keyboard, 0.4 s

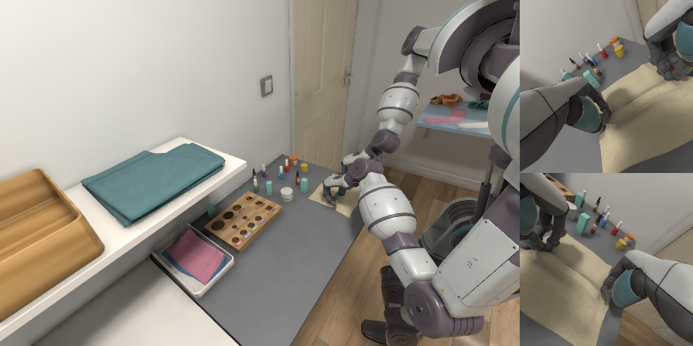R 375 735 957, 0 100 0, -83 0 56, 0, tips 20 58 151, 29 68 154, 5 56 152. L 262 736 811, 0 100 1, 75 1 -66, 0, tips 23 -67 148, 30 -78 153, 7 -51 149. Base. Camera 755, -5 57 82, 100 9 0

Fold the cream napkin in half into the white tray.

R> thumb -1 -3 3 index 0 4 3 middle 0 0 1 L> f1 w1
